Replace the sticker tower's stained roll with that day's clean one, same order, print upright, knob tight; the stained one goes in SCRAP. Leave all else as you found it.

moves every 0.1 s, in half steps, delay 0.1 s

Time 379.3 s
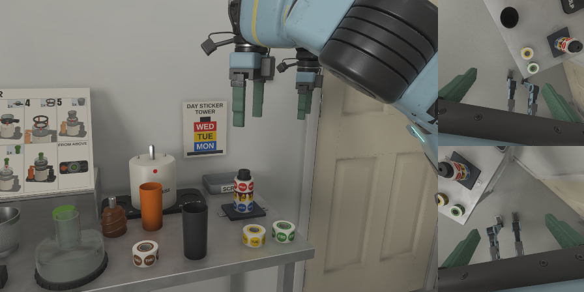C515 R565542488500600501540499592110e622503539 L515532409500600500540500592110e542498339

hold
B501502499
B504508498
B509516496
B513523493
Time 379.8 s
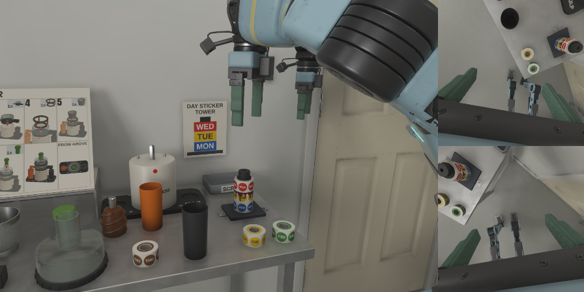C515 R564542487500600501540500592110e621503538 L514532408500600500541500591110e541498339

B516528492
B517531491
B517531491
B516529491
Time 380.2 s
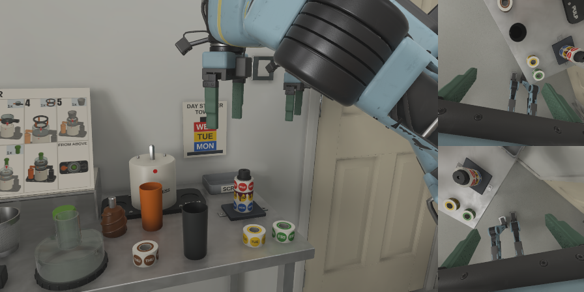C515 R554542480500600501542499591110e613503531 L502532403500600500543500590110e529498333

B515525493
B512520494
B507513496
B503506498
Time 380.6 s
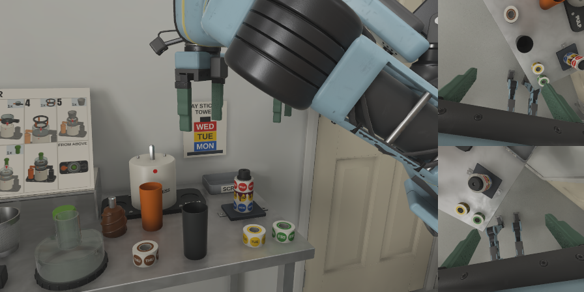C515 R546542475500600501544499590110e605503524 L491533399501600500545499589110e516498328

hold
hold
hold
hold
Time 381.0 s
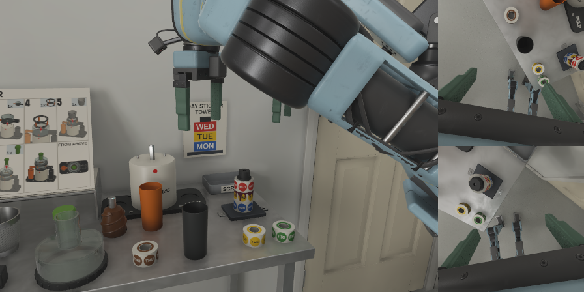C515 R546542475500600501544499590110e605503523 L492532399500600500545500589110e515498328

hold
hold
hold
R512512499500500500466 L505508514500506500460
R526526499500498500500 L510518529500514500460
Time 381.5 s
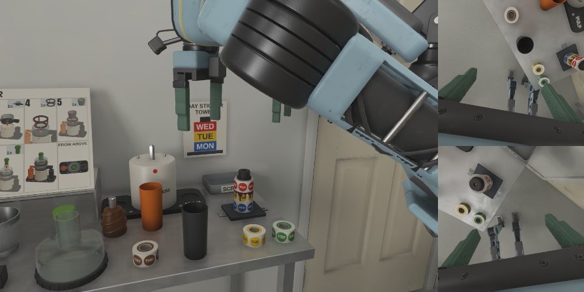C515 R546542475500600501544499590110e605503523 L491532399500600500545500589110e515498328

R544542501 L517528546500524500460
R558556499500498500500 L525536561500530500461
R565564499499496498500 L528542568500534500500
R568566500499496498500e542528529 L526542569500534500500e490508556
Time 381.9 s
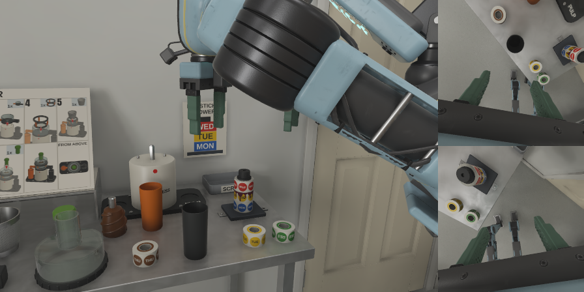C515 R554551475500600501543499590076e610508528 L495538408501600500559499581062e513500334

R565562499498496501500e543524527 L525544568500534500500e494508555
R561556497e538526523 L528542568500534500500e494512558
R547546497499498498500e526522516 L527542571500536500500e494516562
R529530500 L526542569501534502500
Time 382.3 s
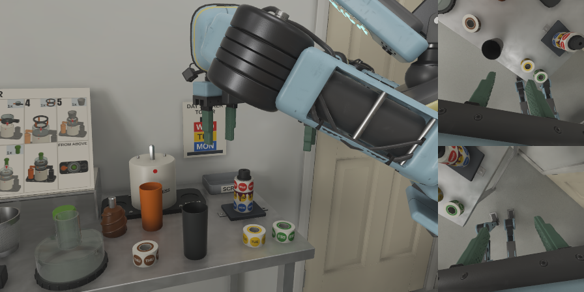C515 R569564474499600500541500591076e619514534 L502548423501600500578500563052e511502347

R514514500 L526544569501534502500
L526542569500534500500
L526542569500534500500
L526544569500536500500e509520566
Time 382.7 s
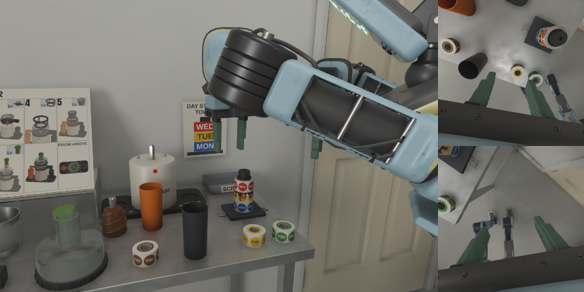C515 R573568474500600500540500592076e621516535 L508557438500600500592500540052e510507361

L528542568500536500500e513522564
L528542568500534500500e517522566
L525542568501532502500
L524538563501532502500
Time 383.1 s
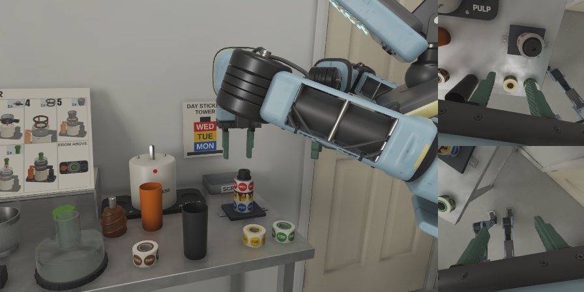C515 R573568474500600500540500592076e621516535 L514566453500600499599500514052e513512376

L518530548500524500500
L512520531500516500500
L506510515
hold
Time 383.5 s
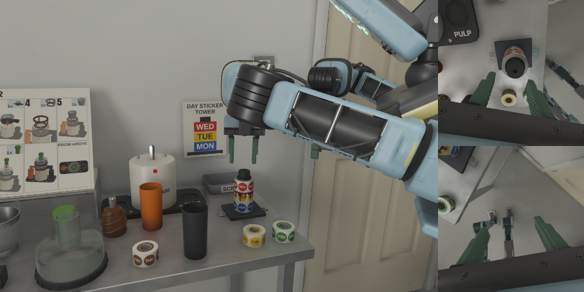C515 R573568474500600500540500592076e621516535 L518573464500600499600500495052e517517387

hold
hold
L503512501
L505526504
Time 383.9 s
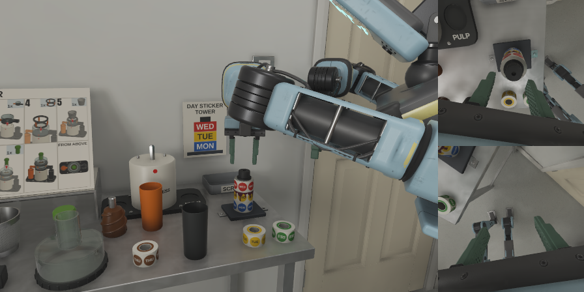C515 R573568474500600500540500592076e621516535 L519573465500600500600500495052e518517388

L505534504
L505534504
L503528501
L500520500500500500467
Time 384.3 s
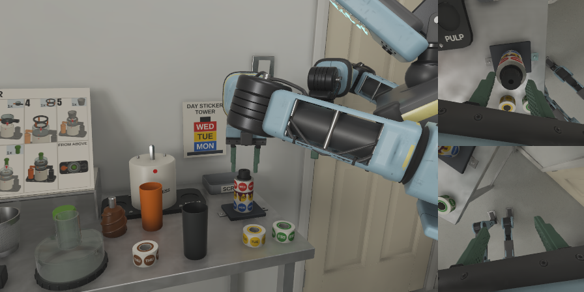C515 R573568474500600500540500592076e621516535 L520581465500600500600500495052e517521388

L498512501
L500506500e501496497
L500502500
hold
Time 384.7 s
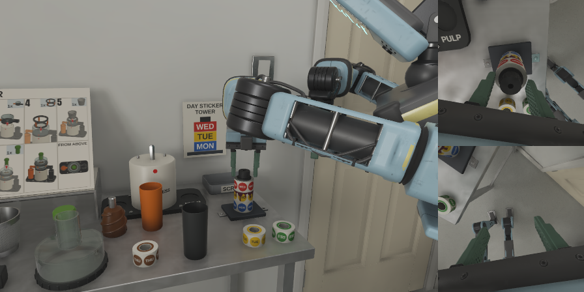C515 R573568474500600500540500592076e621515535 L520583465500600500600500495052e517522388

hold
hold
hold
hold
L500500500503456501500
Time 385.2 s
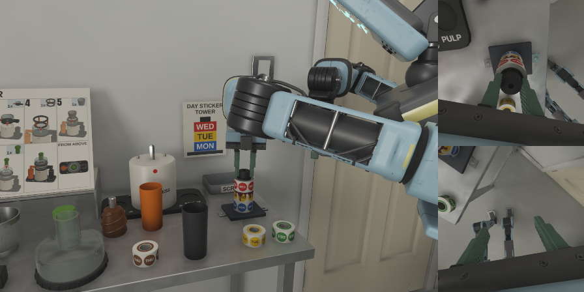C515 R573568474500600500540500592076e621515535 L520583465500600500600500495031e517522389

L500500500503410501500e502488499
L500500500501394502500
L500500500500394500500
L500500500501394502500e504488502
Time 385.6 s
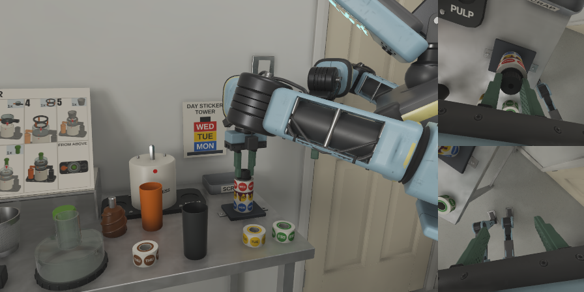C515 R573568474500600500540500592076e621516535 L520583465500600500589500546031e517520388

L500500500501392502500
L500500500501392502500e506484501
L500500500501392502500
L500500500501394502500e507482503
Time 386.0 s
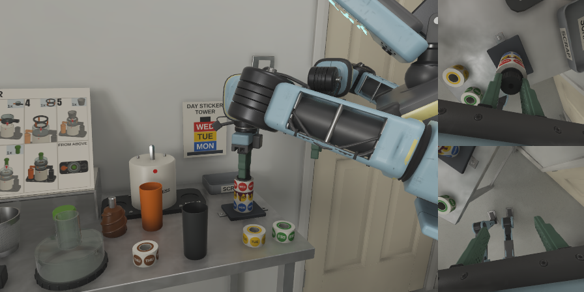C515 R573568474500600500540500592076e621516535 L520583465500600500528500596030e518518389

L500500500503394501500
L500500500503392501500e507482503
L500500500503392501500
L500498500503394501500e509478503
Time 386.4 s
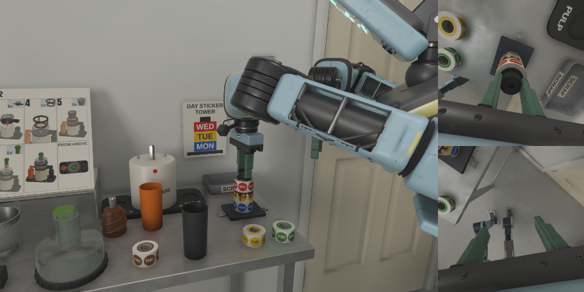C515 R573568474500600500540500592076e621516535 L520583465500600500459500591030e520514389

L500498500503400501500
L500498500501438502500
L500498500501478502500
hold
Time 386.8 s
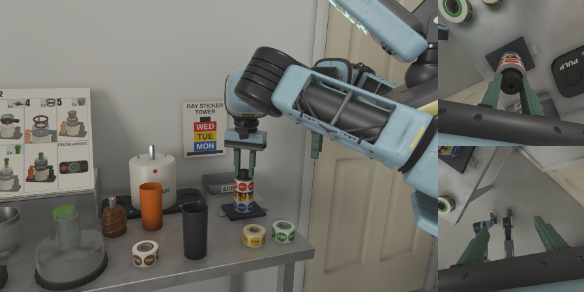C515 R573568474500600500540500592076e621516535 L520583465500600500407500537030e521511390

hold
L500500500501546502514
L500500500500592500500e493512497
L499500498500610500500
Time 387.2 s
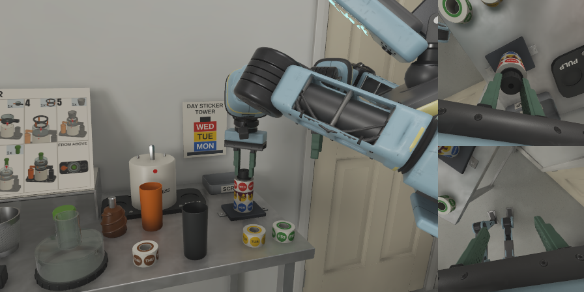C515 R573568474500600500540500592076e621516535 L520583465500600500412500547038e521512390

L500498500500610500500
L500500500498610501500e493516497
L500500500498610501500
L500502500499610498500e496512501
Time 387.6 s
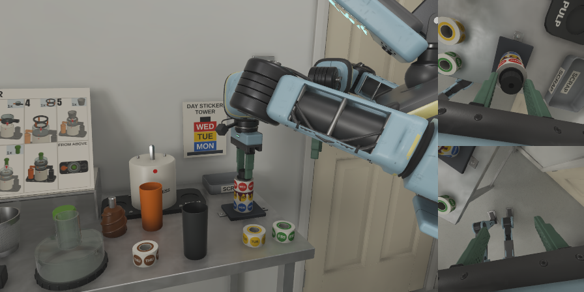C515 R573568474500600500540500592076e621516535 L520583465500600500476500597044e519515389

L500502500499610498500
L500500500500610500500
L500500500498610501500e496516501
L500500500498610501500
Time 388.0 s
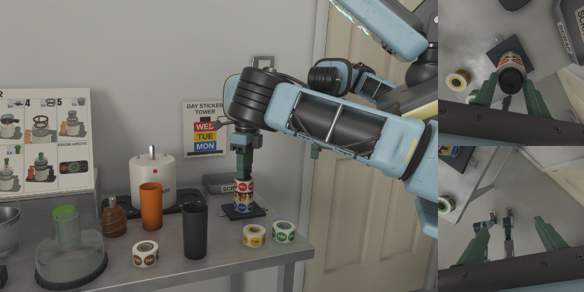C515 R573568474500600500540500592076e621516535 L520583465500600500555500583044e518519388

L500500500499610498500e497510499
L499500498499610498500
L500500500500610500500
L500502500500610500500e497510499
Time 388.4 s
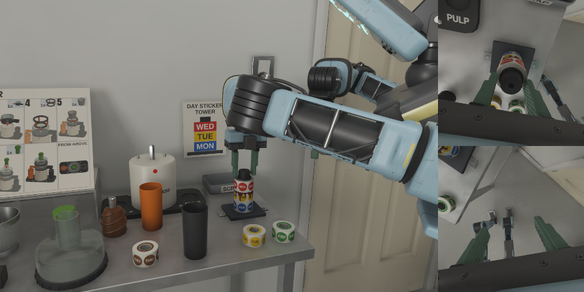C515 R573568474500600500540500592076e621515535 L520583465500600500599500515044e517521388

L500500500498610501500
L500498500498610501500e499506503
L501498502500610500500
L500502500499608498500e497510499
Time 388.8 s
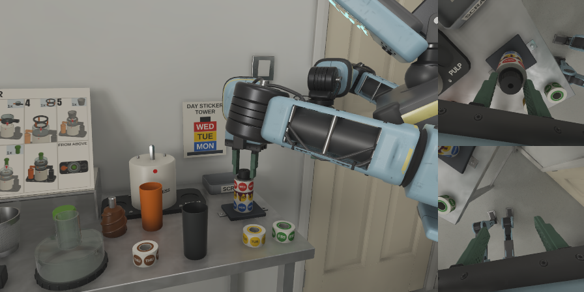C515 R573568474500600500540500592076e621516535 L520583465500600500584500445044e516524388

L500502500497610499500
L500500500498610501500e500502500
L500500500500610500500
L500500500500610500500
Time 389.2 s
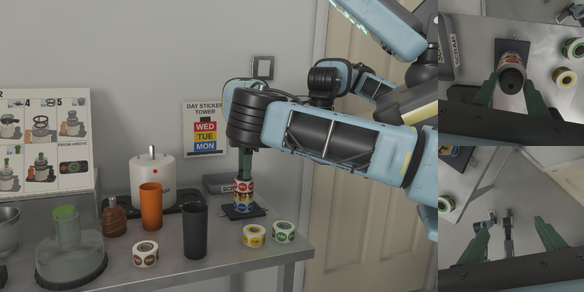C515 R573568474500600500540500592076e621516535 L520583465500600500506500400044e516525388

L500500500500610500500e498504501
L500500500498610501500
L500498500497610499500
L500500500499610498500e499506498
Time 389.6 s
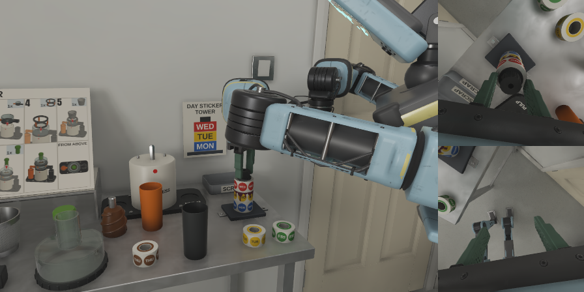C515 R573568474500600500540500592076e621516535 L520583465499600500430500429044e516527388

L498500501500594500475
L500500500500518500500
L500500500500436500500
L500500500500398500500e502490499
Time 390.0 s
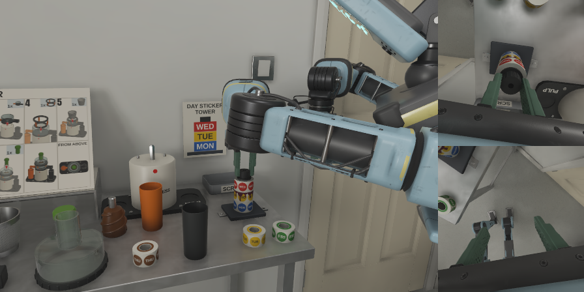C515 R573568474500600500540500592076e621516535 L520583465500600500403500475031e516528388

L500500500503390501500
L500500500503390501500
L500500500501388502500e502490499
L500500500501390502500
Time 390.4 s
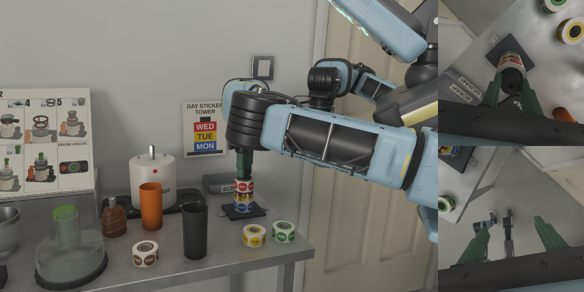C515 R573568474500600500540500592076e621516535 L520583465500600500450500413030e516527388

L500500500503388501500
L500500500503388501500e499492498
L500500500503390501500
Re499500498 L500500500501392502500e502488499
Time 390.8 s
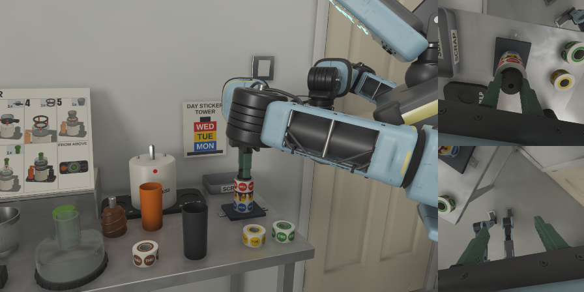C515 R573568474500600500540500592076e621515535 L520582465500600500532499405030e516525388

L500500500501390502500
L500500500502390503500
L500500500502390503500e501486494
L500500500502388503500
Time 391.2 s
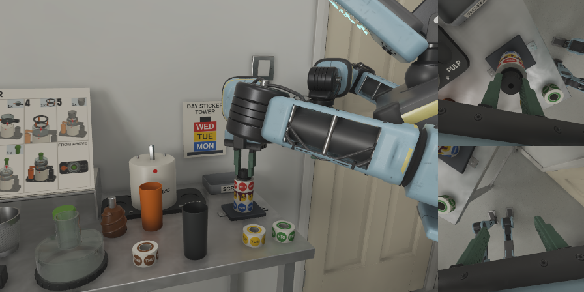C515 R573568474500600500540500592076e621516535 L520582465501600500591499459030e517524388

L500500500501388502500e504484502
L500500500501392502500
L500500500501390502500
L500500500501390502500e504482499
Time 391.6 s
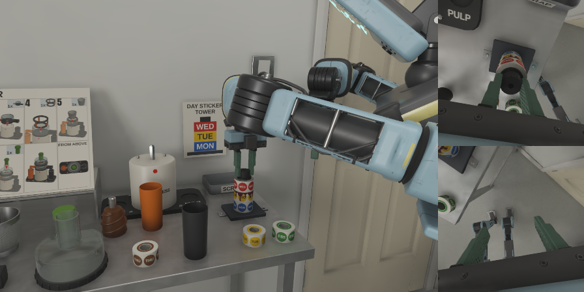C515 R573568474500600500540500592076e621516535 L520582465501600500592499540030e517521388

L500500500501390504500
L500500500499390503500
L500500500501390502500e504486499
L500500500501390502500
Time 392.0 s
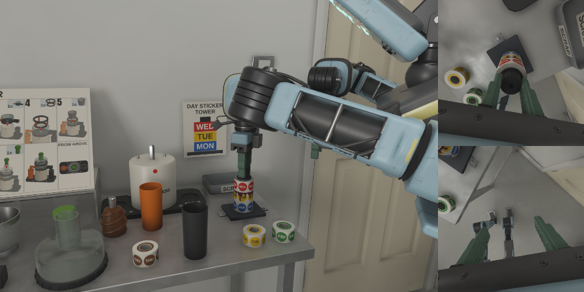C515 R573568474500600500540500592076e621515535 L520582465501600500532500595030e518518389

L500500500501390502500e507482503
L500500500501390502500
L500500500501390502500e508480502
L500500500501390502500
